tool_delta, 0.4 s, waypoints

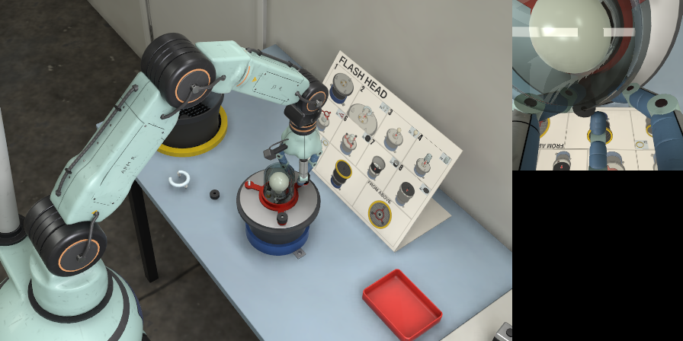R 101 1255 1102, 0 100 -1, -9 1 100, 28, tips 0 -23 147, 18 11 147, -19 12 147. Base. Camera 1408, 0 75 66, 100 0 0

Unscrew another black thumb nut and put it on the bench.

R489490500500500500499t500502499i500500500m500499499 B500500500
